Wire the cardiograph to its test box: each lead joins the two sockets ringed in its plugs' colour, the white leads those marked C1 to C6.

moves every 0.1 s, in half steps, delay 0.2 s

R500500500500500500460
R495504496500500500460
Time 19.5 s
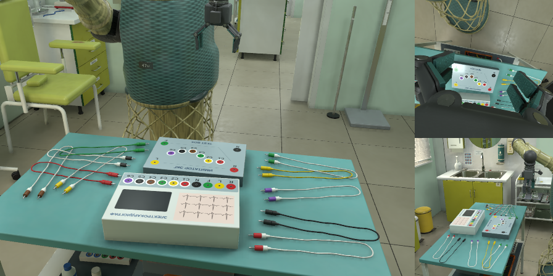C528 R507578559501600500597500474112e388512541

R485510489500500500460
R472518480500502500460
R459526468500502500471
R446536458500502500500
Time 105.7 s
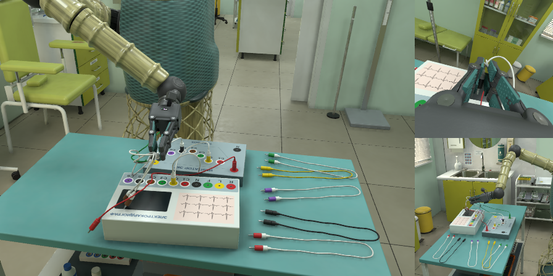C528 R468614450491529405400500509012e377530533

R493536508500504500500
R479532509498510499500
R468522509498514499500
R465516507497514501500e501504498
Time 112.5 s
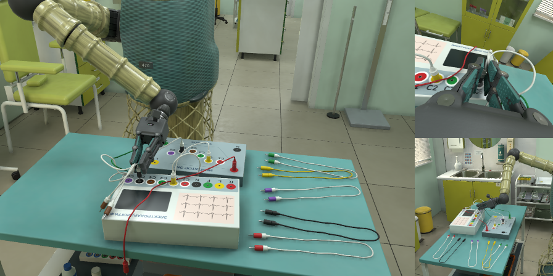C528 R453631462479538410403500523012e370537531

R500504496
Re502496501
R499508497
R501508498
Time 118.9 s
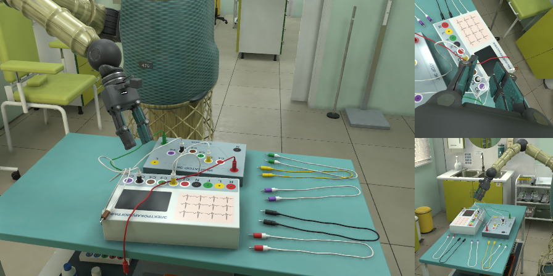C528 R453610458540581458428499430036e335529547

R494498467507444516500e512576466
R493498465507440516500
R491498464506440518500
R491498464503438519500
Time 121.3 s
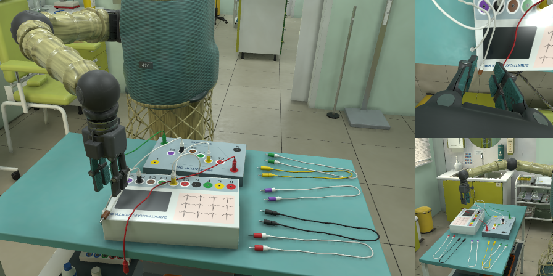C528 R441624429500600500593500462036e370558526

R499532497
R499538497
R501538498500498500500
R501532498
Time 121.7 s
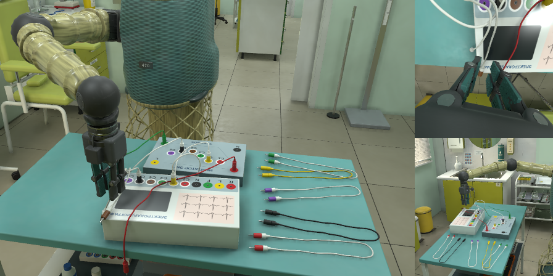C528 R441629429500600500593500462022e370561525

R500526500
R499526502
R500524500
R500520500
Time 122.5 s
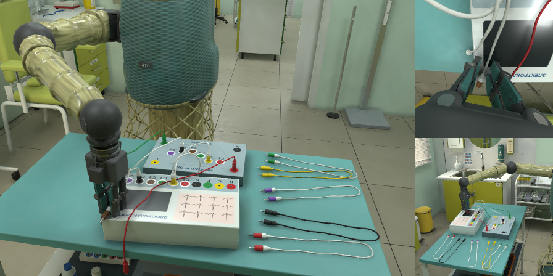C528 R441640428500600500593500463022e370566524

R500500500500500500500
hold
hold
hold
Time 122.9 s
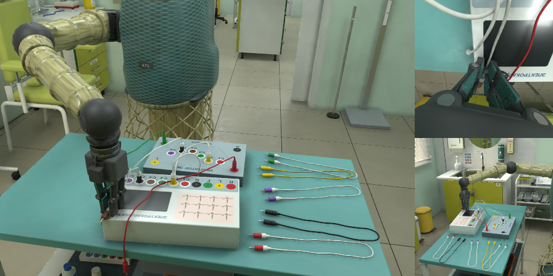C528 R441640428500600500593500463012e370566525

R500486500
R501472503502504501500
R505456509505512498500
R509450515509522495500
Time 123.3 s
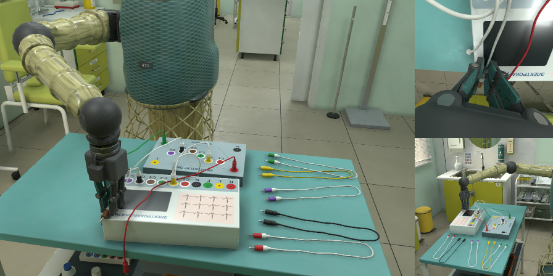C528 R441636429500600501592500461012e370565525

R513442521512536492500
R516440528516546492500
R520440536518552488500
R524444542518556483500e468474510
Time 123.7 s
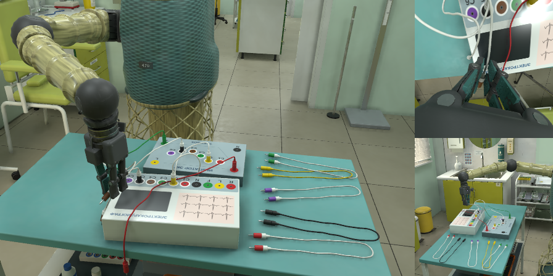C528 R443625433506600508580500440012e370560525

R528452548517558481500e453476515
R532462554513558479500e439486516
R538478561511556479500
R540488566510556476500
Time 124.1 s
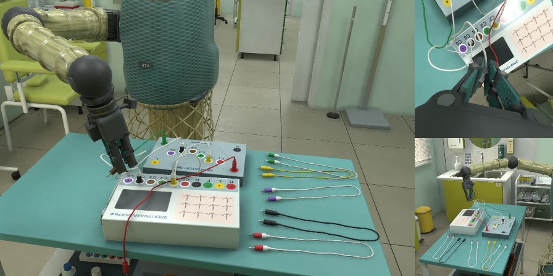C528 R449615443523596512548500412012e360555529

R541494569508558475500
R542494571506558474500
R544496572502558475500
R542498571499558476500
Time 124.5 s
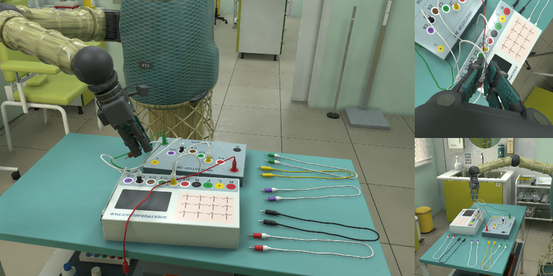C528 R458613457543590503506500400012e343553535

R538500565496554477500
R538498561494550478500
R532498554494542482500
R527498546495534487500
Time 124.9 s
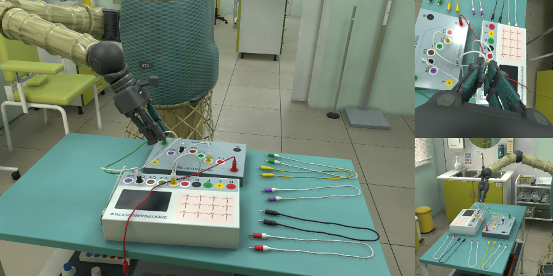C528 R466612471554582480466500406012e334543542

R522498537494530489500
R520500536496530490500e525430519
R519500538495530491500e514468508
R520500536493530491500e500514494
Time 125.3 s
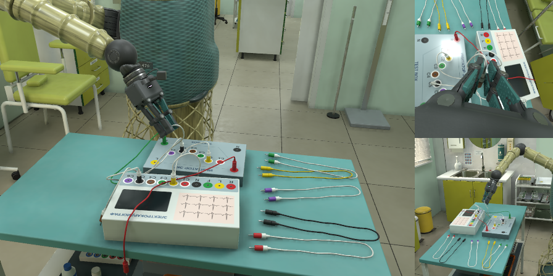C528 R472612480554576463444500417012e338526547

R520498534491530490500e495536485
R522498537491532490500e502540479
R529498546489540491500e521544470
R534498555485548489500e549544460
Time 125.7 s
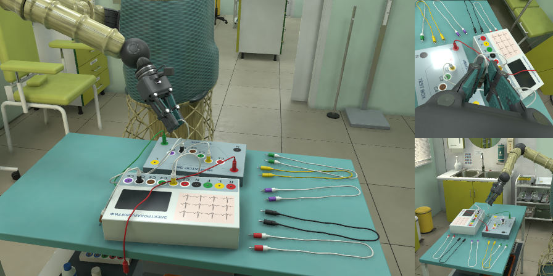C528 R476611488549569447427500432012e338531544

R536500560481552488500
R536504560480552490500
R532524554481548492500
R527542546484540496500
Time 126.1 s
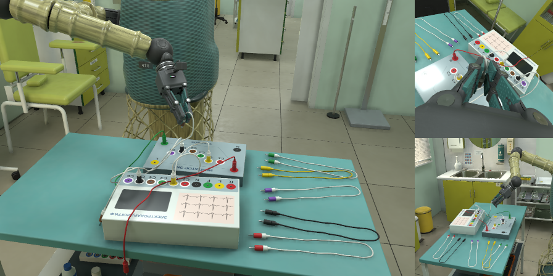C528 R483611500531558425407500463012e352539535

R518560535489528500500
R512570524493518501500
R508572516496512500500
R507568514496510498500
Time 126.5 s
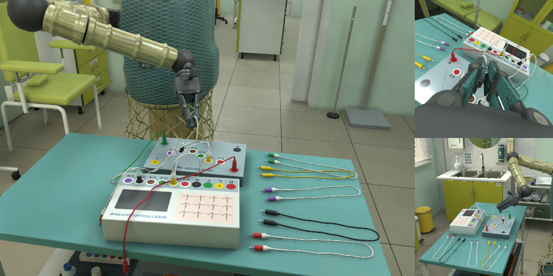C528 R487623508514551415401500484012e373547527

R504552510498506499500
R504536506
R499520502
hold
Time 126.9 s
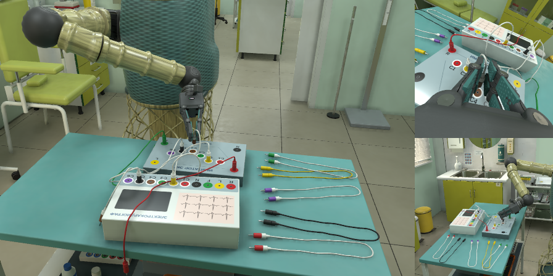C528 R489635510510549413401500488012e380556525

hold
R497496503
R494494504
R497502503
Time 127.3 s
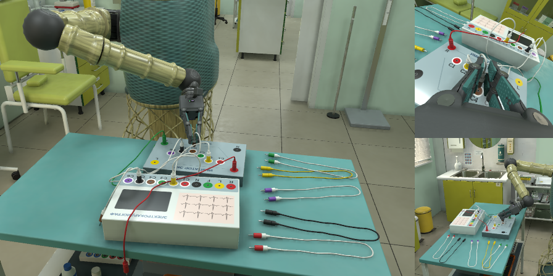C528 R488635511510549413401500488012e379557525

R499510502e504500500
R500512500
R501510498
R499508497
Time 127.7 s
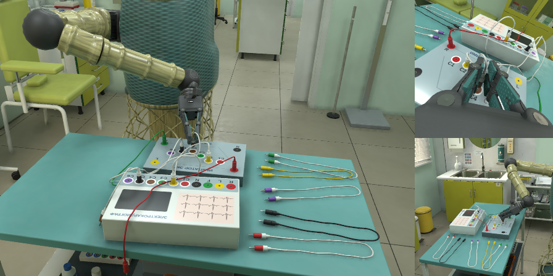C528 R488637511510549413401500488012e380557525

R499508497
R499506497
R500506500
R500504500
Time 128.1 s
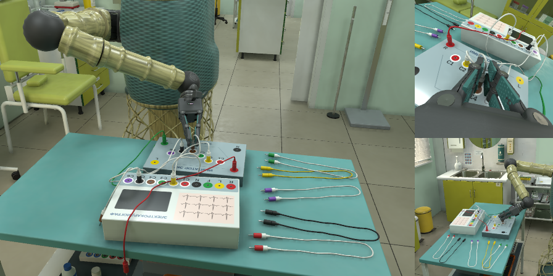C528 R488638510510549413401500488012e380558524

R500504500
R501506503
R500506506
R499504508502500501500
R498504510506500502500
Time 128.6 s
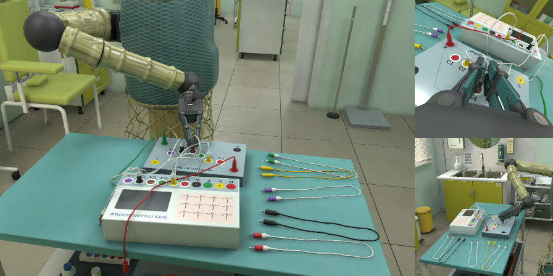C528 R488639510510548413401500488012e380558524

R500504511
R500504511506500500500
R499506513508500501500
R499506513
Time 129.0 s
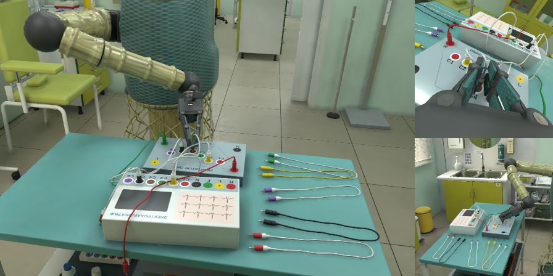C528 R487639511510549414401500489012e380558524

R500506511506500500500
R499506508
R500506506
R500504506
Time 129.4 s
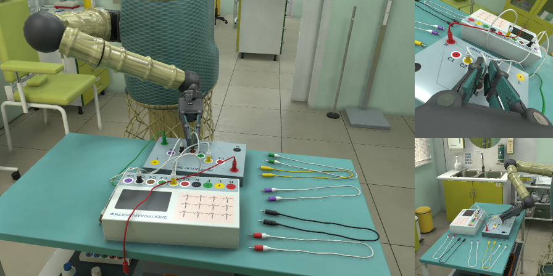C528 R487639512510551415401500489012e379559524

hold
hold
R501506503
R500510500
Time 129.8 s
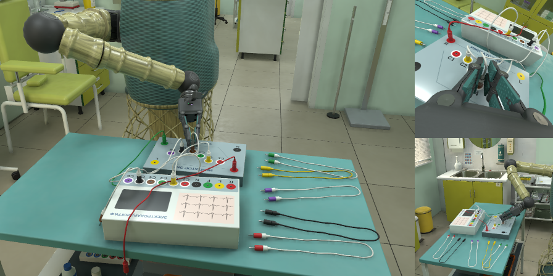C528 R487639512510552415401500489012e380559524

R500512500
R500516500
R501518498
R501520498
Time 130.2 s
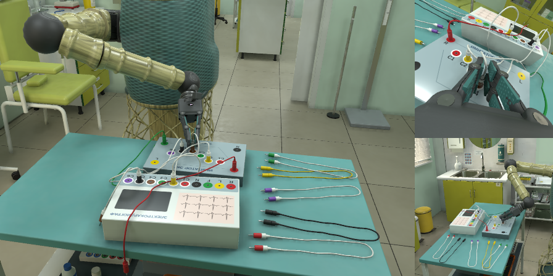C528 R487641512510552415401500489012e380560524

R501516498
R501516498
hold
hold
R501508498
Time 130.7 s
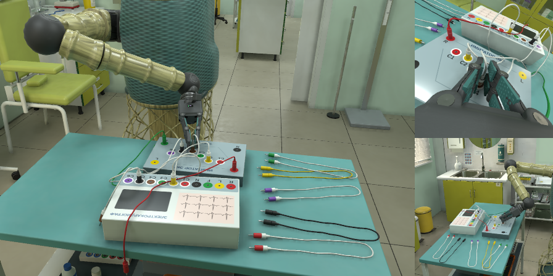C528 R487641512510552415401500489012e380560524

R502502501
R502498501
R502496501502500501500
R502498501
R502500501500500500510
